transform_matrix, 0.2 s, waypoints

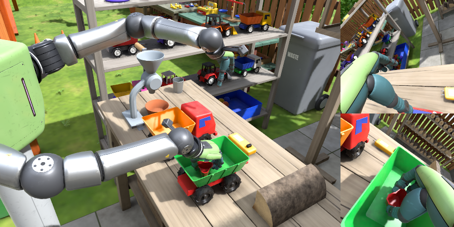R 641 224 104, -3 16 -99, 60 80 11, 35, tips 16 18 124, 21 61 125, 4 76 125, -12 66 122, -27 67 109. L 628 513 298, 3 17 -99, -17 -97 -17, 93, tips 15 8 124, 21 -101 126, 4 -100 126, -13 -101 121, -28 -100 104. Camera 778 -416 731, -31 77 -55, 93 38 0
right matrix: -0.803 0.595 -0.032 0.641 0.583 0.796 0.165 0.224 0.124 0.113 -0.986 0.104; gripper: 0.035; thumb: 0.016 0.018 0.124; index: 0.021 0.061 0.125; middle: 0.004 0.076 0.125; ring: -0.012 0.066 0.122; little: -0.027 0.067 0.109
left matrix: 0.985 -0.169 0.032 0.628 -0.172 -0.971 0.166 0.513 0.003 -0.169 -0.986 0.298; gripper: 0.093; thumb: 0.015 0.008 0.124; index: 0.021 -0.101 0.126; middle: 0.004 -0.100 0.126; ring: -0.013 -0.101 0.121; little: -0.028 -0.100 0.104

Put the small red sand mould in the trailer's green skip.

right matrix: -0.803 0.595 -0.033 0.642 0.583 0.795 0.165 0.222 0.124 0.113 -0.986 0.127; gripper: 0.063; thumb: 0.015 0.006 0.124; index: 0.021 0.085 0.125; middle: 0.004 0.089 0.125; ring: -0.012 0.081 0.122; little: -0.027 0.084 0.109
left thumb: 0.015 0.008 0.125; middle: 0.004 -0.101 0.126; little: -0.028 -0.100 0.105
